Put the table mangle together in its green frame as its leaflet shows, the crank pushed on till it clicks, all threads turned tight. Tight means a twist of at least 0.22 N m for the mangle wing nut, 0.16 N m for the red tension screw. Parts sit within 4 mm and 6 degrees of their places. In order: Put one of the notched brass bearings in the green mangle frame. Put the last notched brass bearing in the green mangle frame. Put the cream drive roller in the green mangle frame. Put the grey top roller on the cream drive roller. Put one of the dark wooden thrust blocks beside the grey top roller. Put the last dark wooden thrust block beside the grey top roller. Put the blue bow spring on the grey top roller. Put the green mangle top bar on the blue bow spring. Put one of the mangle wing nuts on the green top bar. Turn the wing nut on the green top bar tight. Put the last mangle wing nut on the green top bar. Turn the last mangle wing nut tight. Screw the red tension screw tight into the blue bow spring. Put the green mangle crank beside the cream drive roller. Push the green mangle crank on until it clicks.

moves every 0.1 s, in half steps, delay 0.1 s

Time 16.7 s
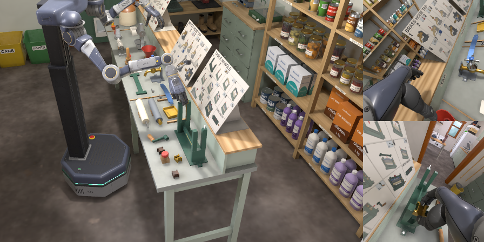C537 R512751627523597506527499404024t515527625i524566625m507567625r490543556l478542551e416717635 L458727829500600500405500530096t515512623i521394624m504394625r487393622l472396602e370718839

hold
R497510499
R497524499501500497500
R496526499503500490500
R495520498505500483500
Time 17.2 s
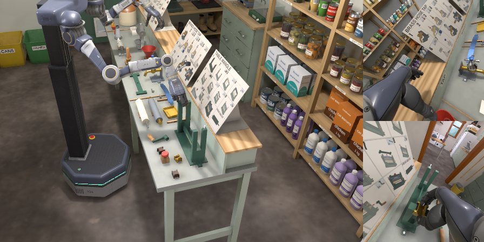C537 R512753627524597506527500404024t514527625i524566625m507567625r490543556l478542551e416719636 L458727829500600500405500530096t515512623i521394624m504394625r487393622l472396602e370718839

R493518498508500474500
R493518498510500469500
R492522496512500466500e446544496
R492528496512500466500e445542500
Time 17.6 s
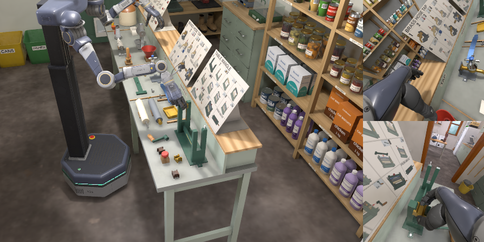C537 R512758627540591511527500404024t514527625i524566625m507567625r490543556l478542551e407727635 L458727829500600500405500530096t515512623i521394624m504394625r487393622l472396602e370718840

R493532498508500470500e452540508
R493534498509500476500e460534512
R496540499505500485500t502512497i499494499m500496499e475522513
R497544499502500493500t502510497e489512510
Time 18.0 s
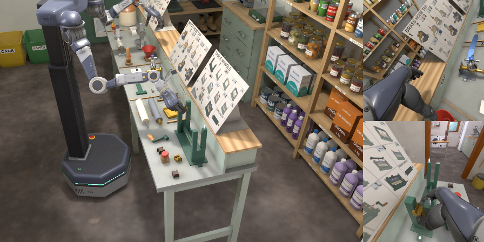C537 R512764627559579518527501404024t514527625i524566625m507567625r490543556l478542551e396736636 L458727829500600500405500530096t515512623i521394624m504394625r487393622l472396602e370718840

R498546501
R497544499
R497538499
R498530501
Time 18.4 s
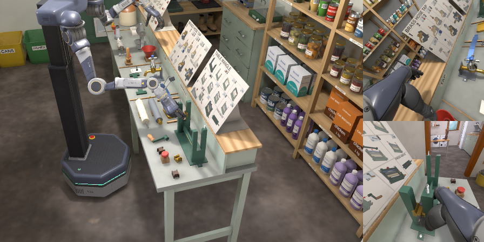C537 R512774627561577518527501404025t515527624i523566626m507567625r490543556l478542551e394738638 L458727829500600500405500530096t515512623i521394624m504394625r487393622l472396602e370718840

R498524501
R497518499
R497510499
hold
